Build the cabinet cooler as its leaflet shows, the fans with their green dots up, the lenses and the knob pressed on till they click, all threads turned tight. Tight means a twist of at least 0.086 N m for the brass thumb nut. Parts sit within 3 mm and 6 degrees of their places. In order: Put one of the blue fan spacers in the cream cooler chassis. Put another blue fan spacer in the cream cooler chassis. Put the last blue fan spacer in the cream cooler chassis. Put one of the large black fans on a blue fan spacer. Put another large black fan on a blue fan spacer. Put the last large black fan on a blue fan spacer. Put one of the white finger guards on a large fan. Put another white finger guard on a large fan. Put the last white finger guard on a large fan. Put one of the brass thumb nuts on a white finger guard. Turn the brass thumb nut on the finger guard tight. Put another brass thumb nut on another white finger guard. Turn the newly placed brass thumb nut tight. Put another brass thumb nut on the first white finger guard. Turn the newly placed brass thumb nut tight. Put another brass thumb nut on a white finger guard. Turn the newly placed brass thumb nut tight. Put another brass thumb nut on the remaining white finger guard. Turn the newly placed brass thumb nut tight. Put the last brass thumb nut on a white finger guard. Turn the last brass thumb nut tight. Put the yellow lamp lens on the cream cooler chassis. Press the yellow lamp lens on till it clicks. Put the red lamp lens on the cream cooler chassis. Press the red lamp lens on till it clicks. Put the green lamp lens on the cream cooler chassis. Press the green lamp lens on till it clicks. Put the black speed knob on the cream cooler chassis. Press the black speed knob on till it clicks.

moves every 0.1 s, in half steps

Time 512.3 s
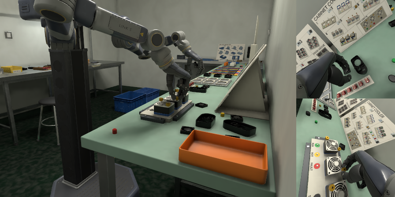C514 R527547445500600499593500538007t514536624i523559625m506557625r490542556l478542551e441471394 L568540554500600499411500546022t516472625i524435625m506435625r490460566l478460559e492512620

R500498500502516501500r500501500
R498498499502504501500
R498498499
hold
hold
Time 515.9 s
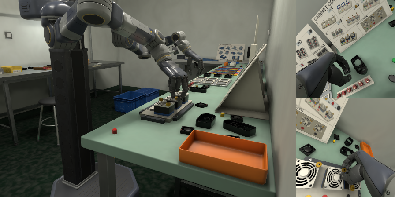C514 R528547445500600500577500436016t515531624i524562625m506563626r490540562l479539557e460471405 L568540554500600499411500547022t516472625i524435625m506435625r490460566l478460559e492512620

R496498499501396498500l500500502e414502442
R497500501503402499500r500500502e428492461
R498498499501416498500r500501501
R499496497501430498500r500501501e463508480
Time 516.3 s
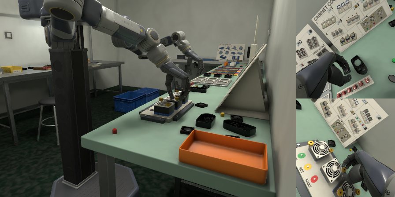C514 R528547445499600499600501503016t515531624i524562625m506563626r490539565l478539559e445470396 L568540554500600499411500546022t516472625i524435625m506435625r490460566l478460559e492512620

R498498499501436498500r500501501
R499500497501438498500
R499498497500438500500e493558486
R497498498500436500500
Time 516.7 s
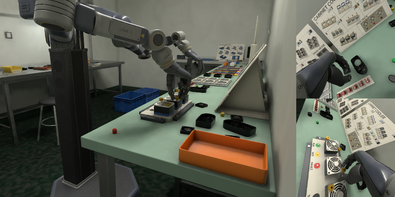C514 R528547445500600499587501548016t515531624i524562625m506563626r490540566l478539559e441479392 L568540554500600499411500546022t516472625i524435625m506435625r490460566l478460559e492512620

R497498501501430498500e511570498
R498500499500418500500
R500500500500408500500e558556525
R500500500500400500500
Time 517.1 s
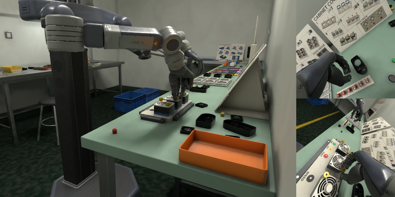C514 R528547445500600500544500590016t515531624i524562625m506563626r490540566l478539559e447493394 L568540554500600499411500547022t516472625i524435625m506435625r490460566l478460559e492512620

R497500501498392499500e591514555
R497500501498390499500
R500498500497390501500e596488582
R499500502497390501500
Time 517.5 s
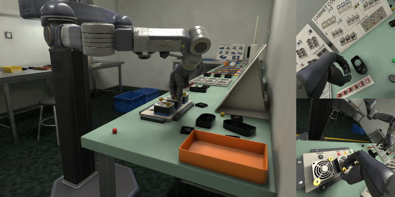C514 R528547445501600500464500593017t515531624i524562625m506563626r490540566l478539559e467495407 L568540554500600499411500546022t516472625i524435625m506435625r490460566l478460559e492512620

R499498502497396501500
R497498501497432501500
R498498499497474501500
hold
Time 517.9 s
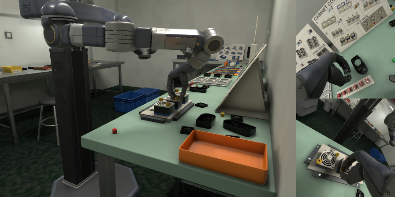C514 R528547445500600501423499564016t515531624i524562625m506562625r490540566l478539559e477493420 L568540554500600499411500546022t516472625i524435625m506435625r490460566l478460559e492512620

Rt500503500i500497500m500497500
Rt500505500i500496500m500495500
R497498501i500496500m500494500
Rt500504500i501500500
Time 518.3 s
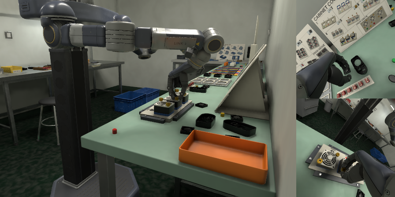C514 R528547445500600500423500564010t515534625i524560626m506558626r490540566l478539559e477493420 L568540554500600499411500547022t516472625i524435625m506435625r490460566l478460559e492512620

Rt500503499i500498499m500499499
Rt501508497i499496498m500498497r500500497l501500498
R497500498500504500500t500505498i499497499m500499498e498492499
R497500498500542500500t501506498i499497499m500498499r500500497l501500497
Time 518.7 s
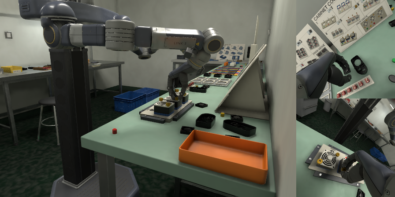C514 R528547445500600499426500568008t515535624i524559625m506558624r490540564l479540557e477492420 L568540554500600499411500546022t516472625i524435625m506435625r490460566l478460559e492512620

R497498498499584497500t501507498i499497499m500497499r500500497
R497498498501604498500t501508498i499496499r500500497l500500498e423516414
R496498499501610498500t501509497i499495498m500496498r500500497l500500498
R496498499501610498500t502510497i499494498m500495498r500500497l500500498e404506425
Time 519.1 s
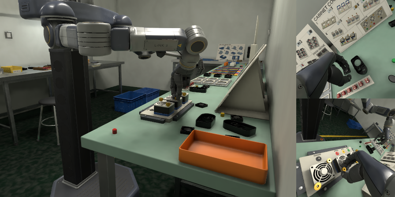C514 R528547445500600499496501600007t515536624i524559625m506558625r490540560l479540555e462495403 L568540554500600499411500547022t516472625i524435625m506435625r490460566l478460559e492512620

R496498499501610498500t502511496m500494498l500501498e409494438
R497498501501604498500r500501497l500501498e421474453
R497498501502598497500l500501498e435448468
R497498501502586497500l500501498e454426483
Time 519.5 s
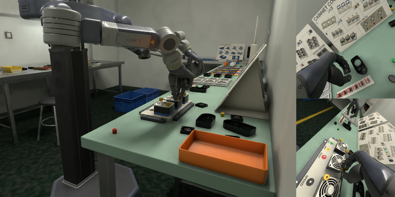C514 R528547445500600499567501574007t515536624i524559625m506557625r490541557l478541552e444489392 L568540554500600499411500546022t516472625i524435625m506435625r490460566l478460559e492512620

R497498501501572498500
R497498501500562500500r499501499l500501499
R497498501500558500500
R499498502501540498500t501507498i499496499m500498499e508450517
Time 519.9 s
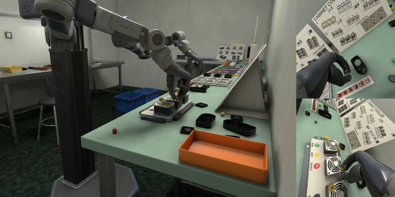C514 R528547445500600499593500537007t515536624i524559625m506557625r490542556l478542551e442471394 L568540554500600499411500546022t516472625i524435625m506435625r490460566l478460559e492512620

R499498502501516498500r500502499
Rt501508498
R497498501
hold
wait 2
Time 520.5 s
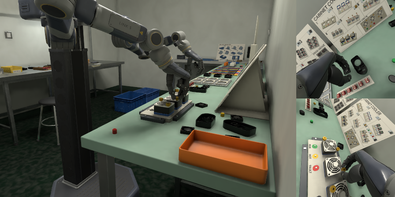C514 R528547445500600500594500534008t515535624i524559625m507558625r490543556l478542551e442469395 L568540554500600499411500546022t516472625i524435625m506435625r490460566l478460559e492512620

hold
Re499516494
Re496534488
R499498502500502500500t502509497m499496498e496538488
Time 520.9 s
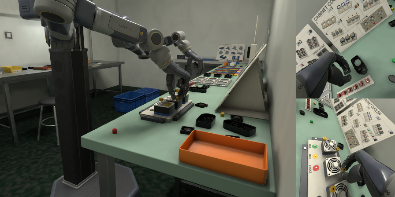C514 R528547445500600500594500534008t515535624i524559625m507558625r490543556l478542551e441472394 L568540554500600499411500546022t516472625i524435625m506435625r490460566l478460559e492512620

R497498501500520500500m499497499e502516497
R497498501500546500500t502510497e513494506
R499500502499560502500i499495498m500496498
R498500503502568501500t502511496i499494498m500495498
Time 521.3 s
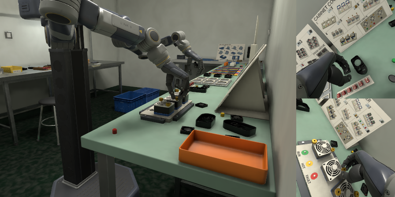C514 R528547445499600500600501499007t515536624i524559625m506557625r490543556l478542551e444473394 L568540554500600499411500546022t516472625i524435625m506435625r490460566l478460559e492512620

R499498502500578500500e552486530
R499498502500588500500t502512496i499494498m500495498
R501498503500598500500e581496555
R501498503500606500500
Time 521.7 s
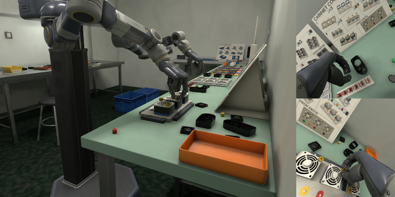C514 R528547445500600501576501435007t515536624i524558625m506557625r490543556l478542551e457471403 L568540554500600499411500546022t516472625i524435625m506435625r490460566l478460559e492512620

R501498503497608501500e587514571
R501498503499604502500
R499498502499568502500
R499498502499526502500e519500522
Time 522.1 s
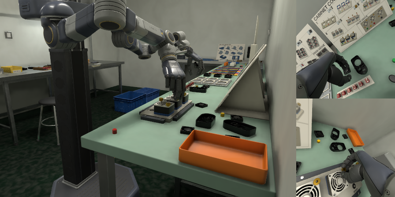C514 R528547445500600500525500403006t515536624i524558625m506557625r490543556l478542551e471475415 L568540554500600499411500547022t516472625i524435625m506435625r490460566l478460559e492512620

hold
R497498501
Rt502510497i499495499m500495498
Rt501504499i500498499m500498499
Rt500499500i500501500m500501500
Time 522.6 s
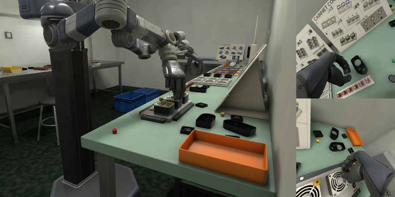C514 R528547445500600500525500403007t515536624i524558625m506558625r490543556l478542551e472474416 L568540554500600499411500546022t516472625i524435625m506435625r490460566l478460559e492512620

Rt500498500i500502500m500502500
Rt500497500i500502500m500503500
hold
hold
hold
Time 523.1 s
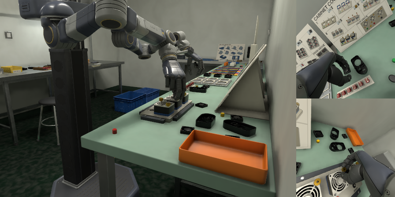C514 R528547446500600500525500403013t515533624i524561625m506561625r490543556l478542551e472474416 L568540554500600499411500546022t516472625i524435625m506435625r490460566l478460559e492512620

R498500499500494500500
R498500499500458500500
R497500498501416498500e445484446
R495498497501396498500
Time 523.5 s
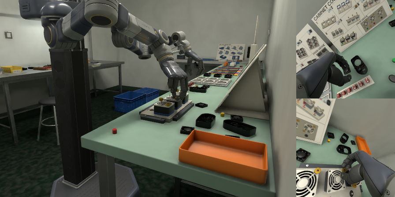C514 R528547445500600500563500422013t515533624i524561625m506561625r490543556l478542551e466472410 L568540554500600499411500547022t516472625i524435625m506435625r490460566l478460559e492512620

R494498498500390500500e415488433
R496498499500394500500m500501500r500499502l500499501
R496500499503398499500t500499500i500501500e422496454
R498500499503410499500r500498506l501498505e438490470
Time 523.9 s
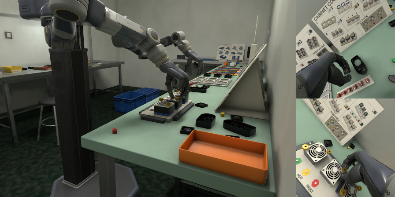C514 R527547445499600500599501490014t515532624i524561625m506562625r490542557l478541552e448470397 L568540554500600499411500546022t516472625i524435625m506435625r490460566l478460559e492512620

R498498499501426498500r500499503l501499503
R498498499501436498500r500497504
R499498497503438499500t500499501i499501501r500498504l501498503
R498498496501438498500e485548483
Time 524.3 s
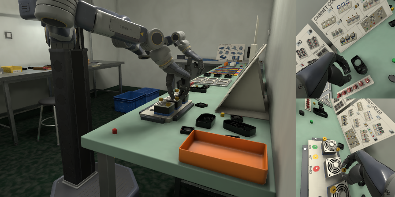C514 R528547445499600500592501539016t515531624i524563625m506562625r490539563l479539556e441475393 L568540554500600499411500546022t516472625i524435625m506435625r490460566l478460559e492512620

R498500496501436498500
R498500499500434500500r500501502l500500502
R497500501500424500500e523570506
R500498500500412500500
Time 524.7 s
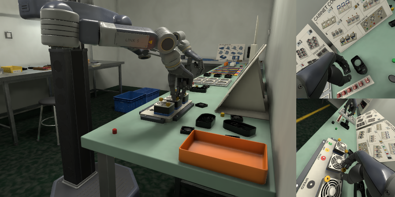C514 R528547445499600500559500581017t514531625i523563626m506562625r490540565l479538559e443489392 L568540554500600499411500546022t516472625i524435625m506435625r490460566l478460559e492512620

R500500500500402500500l500501501e567542533
R498500499500394500500
R500498500499390497500e597506563
R499500502498390499500
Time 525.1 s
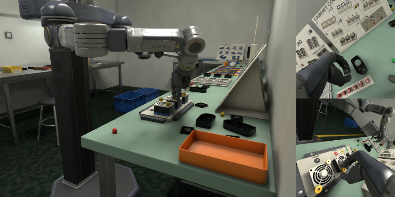C514 R528547445500600501482499598017t514531625i523563626m506562625r490540566l479539559e460496401 L568540554500600499411500546022t516472625i524435625m506435625r490460566l478460559e492512620

R497500501498390499500e597484588
R497498501497390501500
R498496499497416501500
R498498499497460501500m501502500
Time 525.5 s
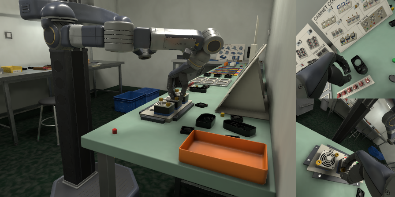C514 R528547445499600501424499565016t514531625i523563626m506562625r490540566l479539559e476493419 L568540554500600499411500546022t516472625i524435625m506435625r490460566l478460559e492512620

hold
hold
Rt501507499i500493499m500496500
hold
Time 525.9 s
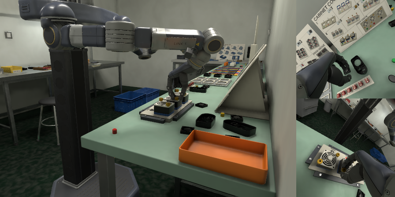C514 R528547445500600500423499564012t515533625i523560626m507561625r490540566l479539559e477493420 L568540554500600499411500547022t516472625i524435625m506435625r490460566l478460559e492512620

R497498501m500495501
Rt500501500i500499500m499500500
Rt501507498i499497499m500499499r500500499l500500499
Rt501512496i499494498m500496497r500500497l501500497
Rt502515495i499492497m500495497
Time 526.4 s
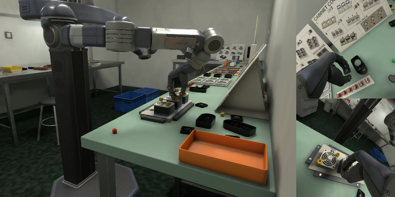C514 R528547445500600500423500564008t515535624i524559626m507559624r490540564l479539558e477493420 L568540554500600499411500546022t516472625i524435625m506435625r490460566l478460559e492512620

Rt501512496i499494497m500496498r500500497
R497498501500524500500t501510497i499494498m499497499r500500497l501500498e487498484
R496500499500568500500l500500498
R496500499501598498500r500500497l500500498e431512417
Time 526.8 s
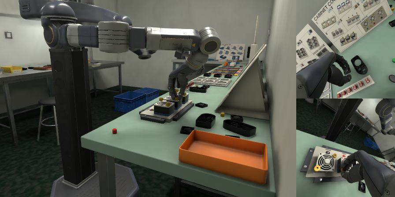C514 R528547445500600499449500586007t514535624i524558625m506558624r490540561l479539555e473493414 L568540554500600499411500547022t516472625i524435625m506435625r490460566l478460559e492512620

R496498499501608498500t502510497r500500497l500500498
R496498499500610500500t502511497i498494498l500501498e406510422
R497498501500610500500t503513496i498494498m500496499r500501498l500501498
R497498501501608498500t503514495i498493497m500495498l500501498e415484447
